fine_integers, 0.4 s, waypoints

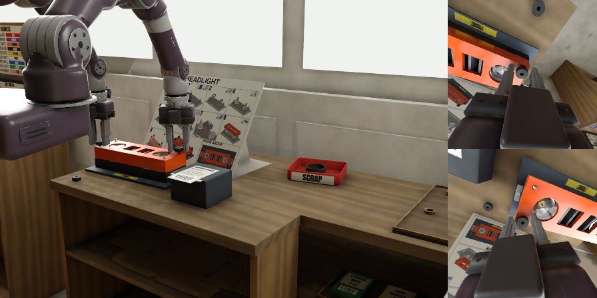R 520 -186 94, 0 -1 -100, -33 94 -1, 35. L 498 76 94, 1 0 -100, -6 100 0, 35. Base. Camera -675 -857 470, 88 39 -27, 40 -92 -1
51995,-18603,9404,-5226,30975,-99,3517,49764,7557,9423,-978,31283,-24,3512,0,0,0

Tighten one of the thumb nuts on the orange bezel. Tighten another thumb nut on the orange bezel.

51759,-18639,9273,-18443,25432,-85,3517,49825,7596,9431,-14770,27612,-169,3512,6,2,-1
